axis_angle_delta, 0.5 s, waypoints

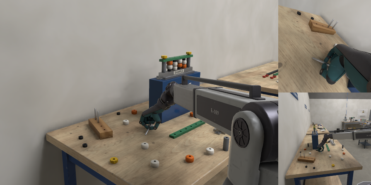R 615 -484 9, -1 6 -100, 99 11 0, 0, tips 18 38 104, 19 56 103, 7 33 77, -8 29 70, -17 31 62. Base. Camera 37 550 526, 50 -82 -27, -85 -52 0

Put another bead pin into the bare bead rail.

position: 0.0 0.0 2.3; rotation: -0.08 0.43 0.90 0.2; gripper: 0.0; thumb: 0.0 0.2 -0.1; index: 0.0 -0.2 -0.1; middle: 0.0 0.0 -0.1; ring: 0.0 0.0 -0.1; little: 0.0 0.1 0.1
